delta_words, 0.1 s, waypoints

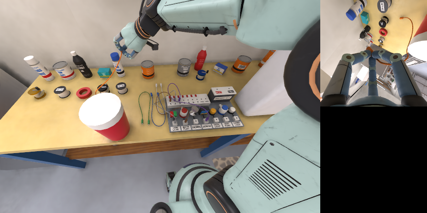R -163 238 466, -68 62 38, -38 14 -91, 4, tips 0 -16 147, 9 -1 142, -7 0 142. Base. Head -5 55. Camera 639, 0 82 57, 100 0 0

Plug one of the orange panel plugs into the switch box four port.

R right 111 down 69 near 1 tipnear 18 cw 13 tipright 2 open 1t500502499i485497491m514496492 B500500500 E497499
